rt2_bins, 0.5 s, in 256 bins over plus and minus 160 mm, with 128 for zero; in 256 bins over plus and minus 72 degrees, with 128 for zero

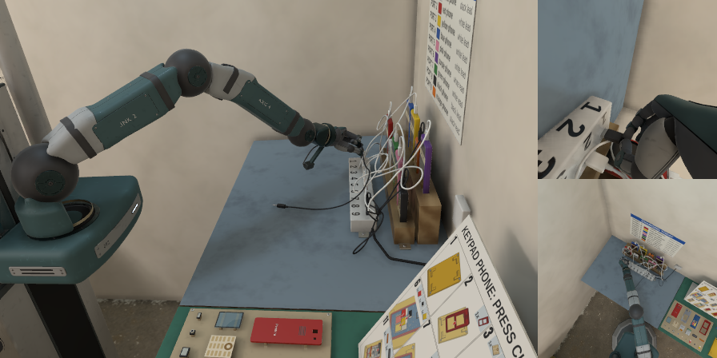R 680 517 70, 86 2 -50, 0 100 4, 0, tips 18 38 105, 20 52 107, 6 43 72. Base. Camera 611 -655 606, -17 87 -46, 99 13 -11

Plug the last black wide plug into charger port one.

0 128 126 118 128 128 128 255 128 129 126 128 126 126 128 128 124 128 128 128
